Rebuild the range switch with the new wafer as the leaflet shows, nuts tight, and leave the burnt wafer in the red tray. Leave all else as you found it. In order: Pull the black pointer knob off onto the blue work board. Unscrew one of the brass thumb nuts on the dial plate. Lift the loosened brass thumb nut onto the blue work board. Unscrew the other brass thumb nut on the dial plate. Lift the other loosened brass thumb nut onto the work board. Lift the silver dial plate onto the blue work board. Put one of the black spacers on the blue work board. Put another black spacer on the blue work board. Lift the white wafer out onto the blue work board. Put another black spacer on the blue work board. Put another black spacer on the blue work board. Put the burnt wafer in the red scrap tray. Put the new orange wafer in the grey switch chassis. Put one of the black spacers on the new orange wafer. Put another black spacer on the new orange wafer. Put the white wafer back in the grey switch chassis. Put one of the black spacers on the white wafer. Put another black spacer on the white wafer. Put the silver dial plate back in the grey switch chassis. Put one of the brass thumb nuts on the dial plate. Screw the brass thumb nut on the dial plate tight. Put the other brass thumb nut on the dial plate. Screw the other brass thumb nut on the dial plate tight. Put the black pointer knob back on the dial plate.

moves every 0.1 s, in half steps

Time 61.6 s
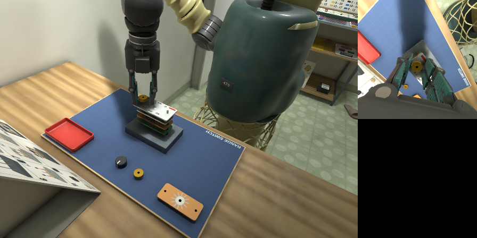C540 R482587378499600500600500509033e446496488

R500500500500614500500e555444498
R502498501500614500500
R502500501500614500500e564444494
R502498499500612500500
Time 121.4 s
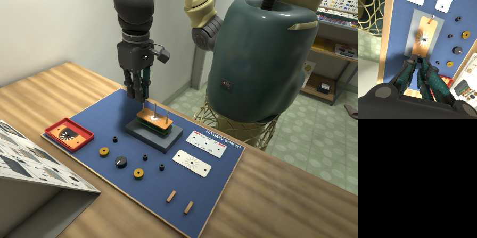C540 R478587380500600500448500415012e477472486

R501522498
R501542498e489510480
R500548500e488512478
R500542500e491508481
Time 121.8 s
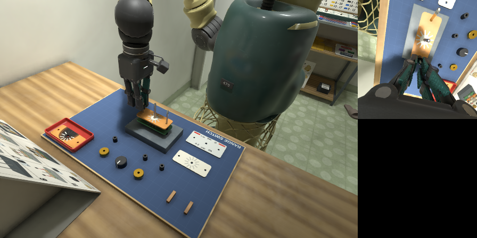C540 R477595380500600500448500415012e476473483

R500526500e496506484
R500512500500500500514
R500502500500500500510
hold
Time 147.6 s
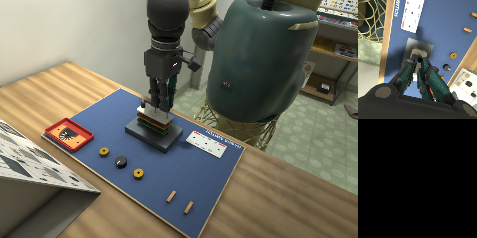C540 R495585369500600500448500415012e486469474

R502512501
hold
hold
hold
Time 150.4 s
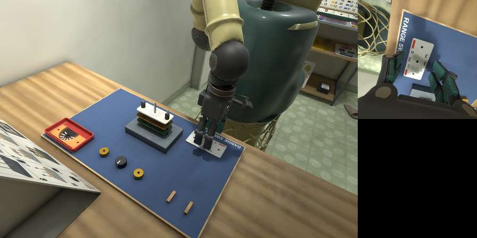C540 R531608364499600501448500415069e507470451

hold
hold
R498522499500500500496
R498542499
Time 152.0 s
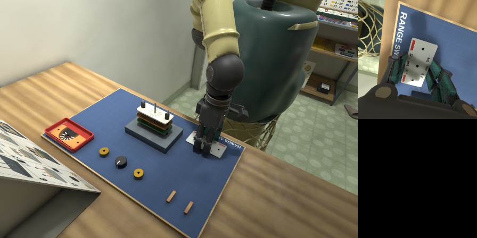C540 R531615365500600500447500415055e507473447

R500480500
R498452499
R496422501e490478549
R493404502e484476560
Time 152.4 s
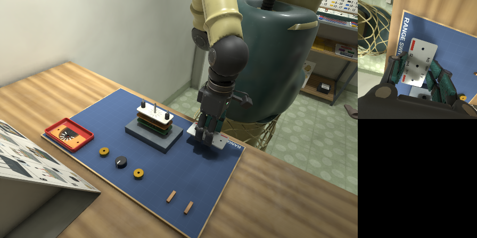C540 R530603365500600500447500415055e506469453

R480400503e481478563
R465404504e477482562
R445420511e466490559
R425438515e459496554
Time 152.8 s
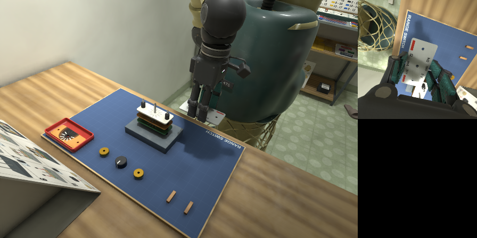C540 R523585366500600500447500415055e501466467

R409466517e451504546
R401488518e449510537
R399500518e449512531
R403504517e452514527
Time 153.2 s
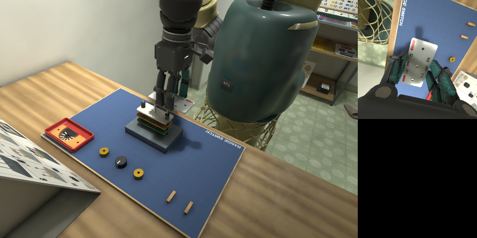C540 R502580370500600500447500415055e489467477

R427512514e466512515
R456520508e480510504
R482516503
hold
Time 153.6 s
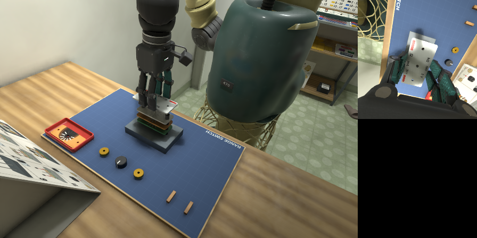C540 R490584372500600500447500415055e483470479

hold
hold
R501502498
R501504498
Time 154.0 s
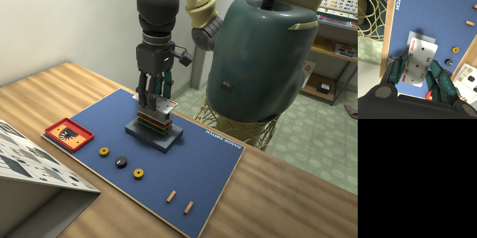C540 R490584372500600500447500415055e483470479

R502508499
R502512501
R500514500
R500516500
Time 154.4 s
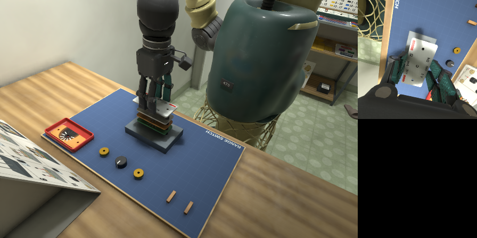C540 R490586372500600500447500415055e483470477

R500518500
R502516501
R502510501
hold
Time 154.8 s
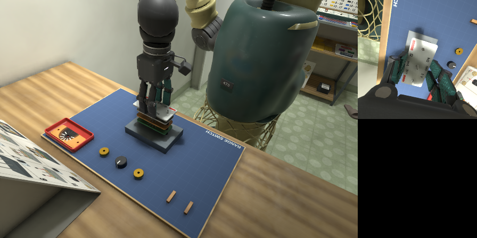C540 R491590372500600500447500415055e483470476

R500500500
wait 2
R500500500500500500514
R500500500500500500511
hold
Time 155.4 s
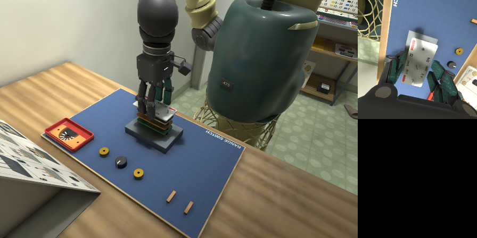C540 R490590372500600500447500415063e483471476

hold
R500494500500498500500
R500472500500494500500e495498515
R495452494500486500500e487502521
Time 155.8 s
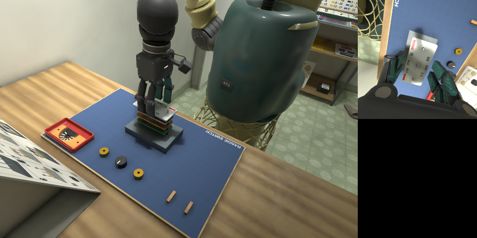C540 R490589372500600501448500414066e483470477

R478456483500456500500e456520514
R459472469500426500478e425544499
R444490458500412500500e410560486
R438498455500404500500e410570479
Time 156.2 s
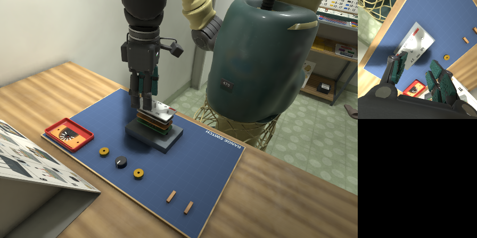C540 R484580368500600500487500401056e469479478

R437500452500402500500e418572475
R435506451499400502500e424574473
R438518455499400502500e431574471
R443532460500402500500e440574470
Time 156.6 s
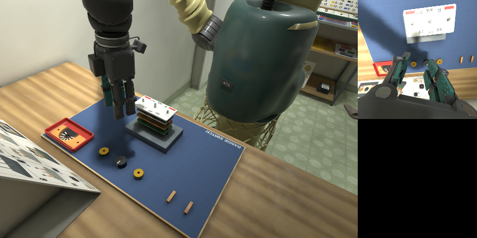C540 R468582356500600500566501424044e452495472

R454550465500402500500e446574471
R464562473499402502500e449574476
R474572482499400502500e452572479
R485574487498402501500e458568486
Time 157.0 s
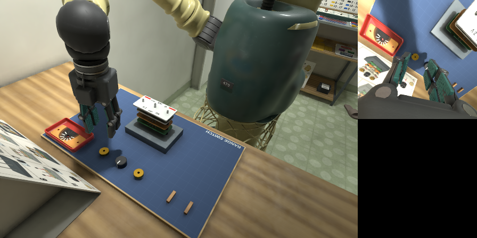C540 R460592351500600501598501481044e441511466

R492570493498412499500e466560490
R496558499500426500500e473550492
R501532498500458500500e485528495
hold
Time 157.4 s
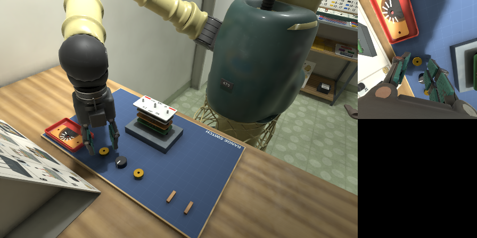C540 R459606349500600501591500541044e435522464

hold
hold
R499522502499500502489
R499540504
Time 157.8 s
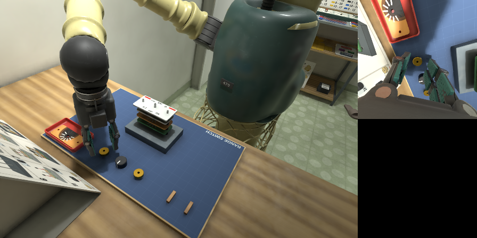C540 R459608350499600500591501542042e435522464

R499536502
R500520500
R500508500
R500504500500500500467
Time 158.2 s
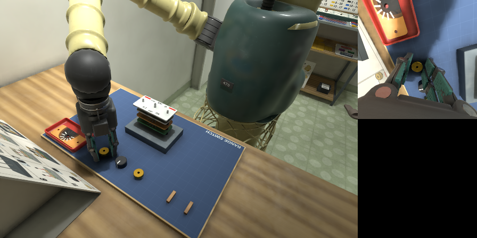C540 R458614350499600500591501542033e434524463

Re496508501
hold
hold
R500496500
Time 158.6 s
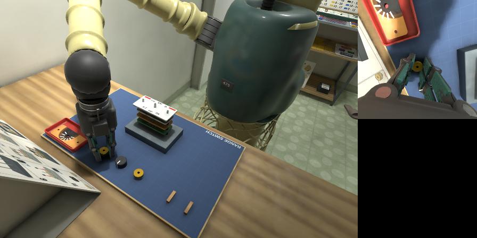C540 R458614350499600500591501542022e434525463

R500476500500498500500
R502452501500488500500
R504432501500452500500e498492514
R503422503500416500500e490502518
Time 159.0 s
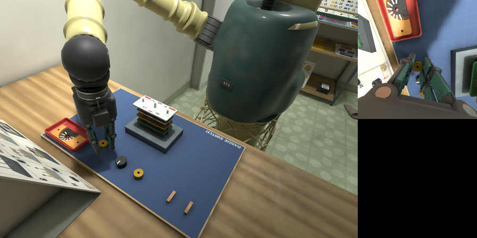C540 R459607350499600500586501550022e434522465

R505422510500400500500e490504520
R514422517500396500500e492502521
R522426525502396501500e491502522
R528434533502396501500e491502524
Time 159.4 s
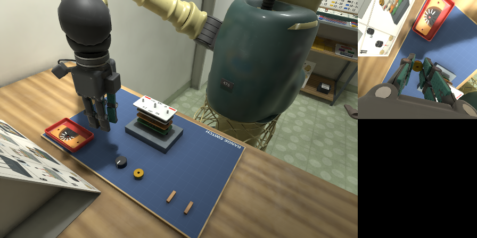C540 R461588354499600500519500598022e432523470

R537450544502396501500e487506530
R544464555502396501500e483512535
R549482560500396500500e481518534
R550496563502396499500e480524534
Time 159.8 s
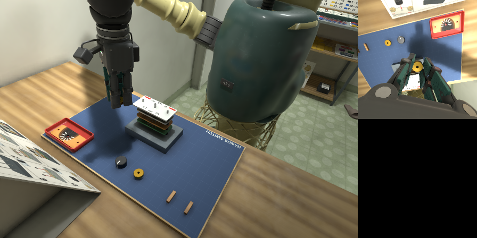C540 R471580365499600499443500582022e429525478

R552504564502396499500e479530527
R549510559502402499500e480530523
R536518542502424501500e486526512
R520526523502452499500e488524505
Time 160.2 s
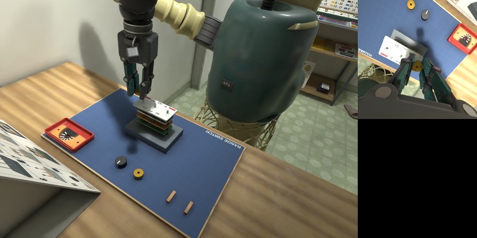C540 R480581377499600500403499525022e425531483

R510520509502476499500e491518502
Re498504501
hold
hold
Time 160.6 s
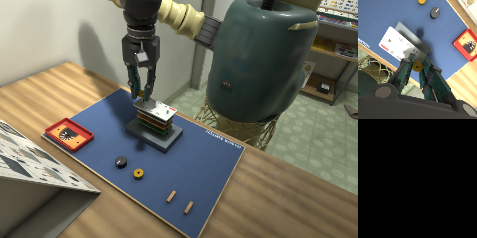C540 R481584378500600501401500515022e424533483

hold
hold
R502504501
R504508499
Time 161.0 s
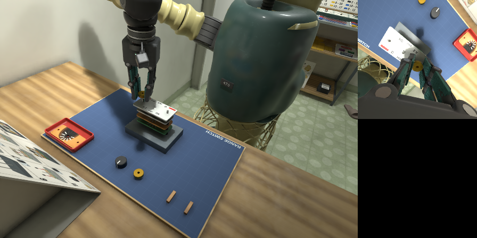C540 R482584378500600501401499515022e424533483

R504510499
R502512501
R500514500
R499514502
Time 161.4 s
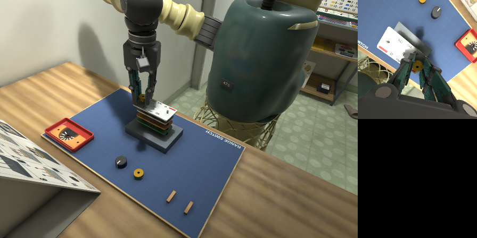C540 R482587378500600500401500515022e424533483

R499508502
hold
hold
R501506502500544500500e503492503
R502506501500588500500
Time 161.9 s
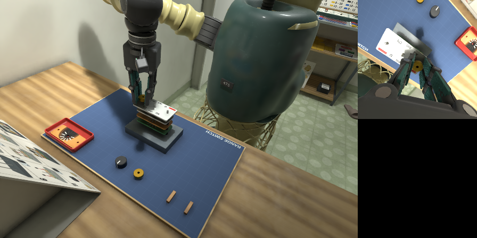C540 R482587378499600500404499527022e424533483

R502506501501604498500e513470506
R502506501501604498500
R502506501501604498500e515466505
R502506501502606501500e515468505
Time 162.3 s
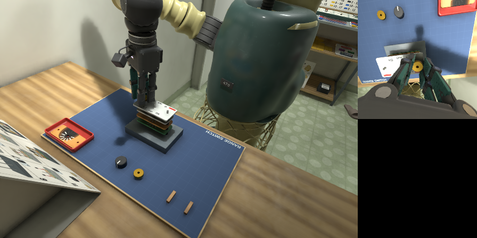C540 R482587378500600500452500588022e427525485

R502506501500606500500
R502506499501606498500e519462506
R502506499501606498500e520462502
R502506499500608500500e524460503
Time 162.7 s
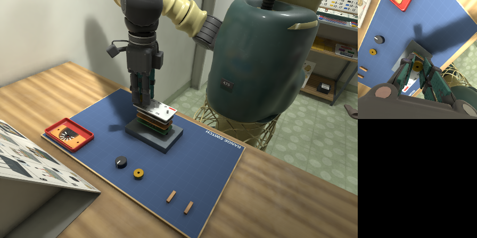C540 R482587378500600500519500598022e431516486

R502506499500612500500
R502506499500612500500e529456502
R502506499500610500500
R501506498501610498500e533454501
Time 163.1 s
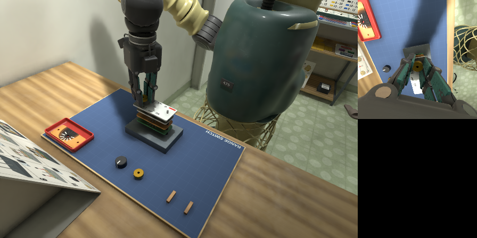C540 R482587378499600500590501543022e438506487

R501506498500610500500e537454501
R501506498500610500500
R501506498500610500500e544450499
R501506498500610500500
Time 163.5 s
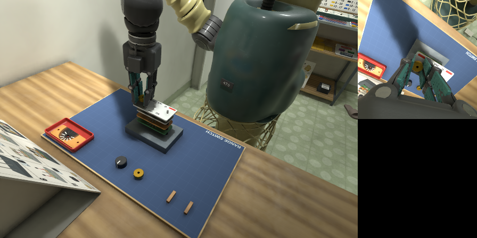C540 R482587378499600500596501471022e447496488

R501506498500610500500e554446495
R501506498500612500500
R500506500500612500500e565446492
R500508500500610500500
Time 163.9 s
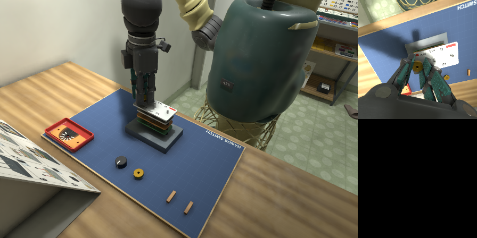C540 R482587378500600500533500406022e460484487

R500508500502610501500e575446485
R500508500502610501500e581448480
R500508500502610501500e588448478
R499508502501610502500e593452474
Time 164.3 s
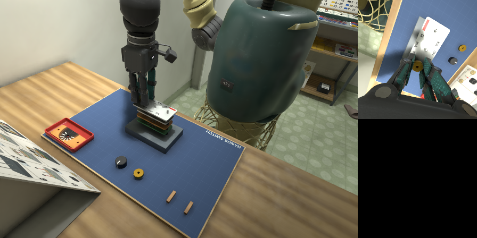C540 R481587378501600500453500412022e477472484

R499508502501582502500
R499508502501538502500
hold
R499508502502502501500
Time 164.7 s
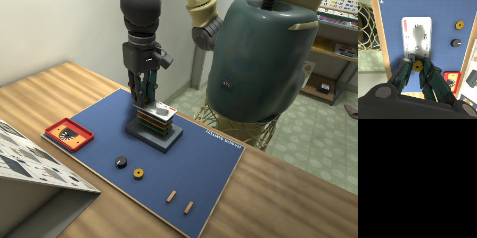C540 R481587378500600500424500435022e486468481

hold
R499508502502500501514
R499508502502500501511
hold
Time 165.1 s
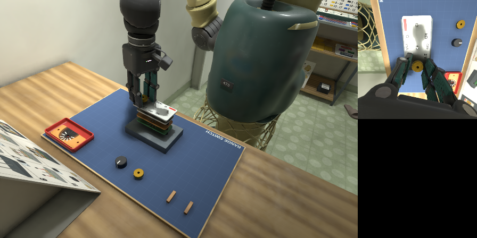C540 R481588378500600500424500435034e486468481

hold
hold
R501500498500472500500
R501500498500426500500e434530518
